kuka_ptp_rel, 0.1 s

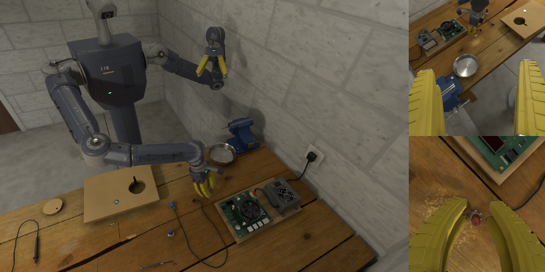R joints 76 5 -91 70 -139 81 19, 707 96 31, 30 16 -94, 47 -88 0, 32. L joints 18 54 45 141 -118 129 -41, 351 380 370, 60 -56 -58, -71 -70 -5, 110. Camera 1117 -295 871, -57 48 -67, 62 79 4

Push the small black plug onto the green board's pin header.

R: PTP_REL {A1 -0.32, A2 0.05, A3 -0.07, A4 -0.07, A5 -0.16, A6 -0.29, A7 0.09}
R: GRIP(30.3)
